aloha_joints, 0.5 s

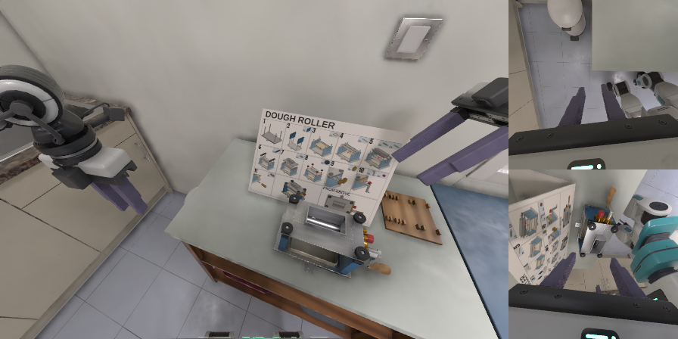R joints 75 73 -49 94 125 -106 138, 390 -313 291, -10 59 -80, -95 18 25, 78. L joints 112 68 -104 123 -80 91 -137, 369 290 176, 0 0 -100, -19 -98 0, 37. Torso joints 355. Base. Head 0 46. Camera 151 0 525, 70 0 -72, 0 -100 0
[1.951, 1.186, -1.809, 2.143, -1.389, 1.591, -2.394, 0.29, 1.301, 1.270, -0.848, 1.637, 2.184, -1.854, 2.412, 0.61, 0.355, 0.000, 0.000, 0.000, -0.001, 0.800]

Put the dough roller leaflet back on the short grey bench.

done
